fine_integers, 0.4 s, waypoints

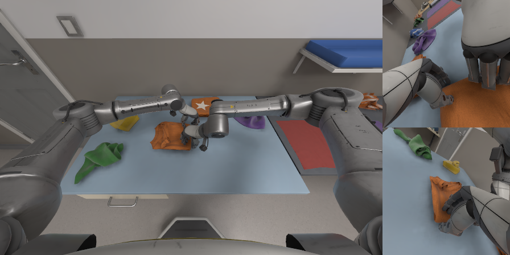R 510 9 791, 4 5 -100, 57 82 7, 32, tips 15 27 134, 25 75 136, 7 75 135, -11 75 131. L 637 12 790, -3 13 -99, -17 98 13, 32, tips 15 -27 134, 25 -75 136, 6 -75 135, -11 -75 131. Base. Head 0 48. Camera 135 0 1342, 67 0 -75, 0 -100 0
51003,913,79146,9409,29758,989,3164,1464,2680,13434,2494,7457,13564,673,7471,13537,-1119,7510,13117,63725,1238,78964,2760,-31049,-2094,3185,1464,-2661,13398,2524,-7464,13553,648,-7468,13518,-1147,-7510,13101,0,0,0,-12,8371

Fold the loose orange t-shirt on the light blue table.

51018,872,78850,9416,29759,988,3165,1485,2710,13434,2491,7465,13563,671,7479,13537,-1116,7481,13113,63725,1269,78392,2758,-31053,-2094,3182,1463,-2657,13499,2521,-7470,13551,645,-7474,13515,-1145,-7516,13098,3,4,0,-5,8368
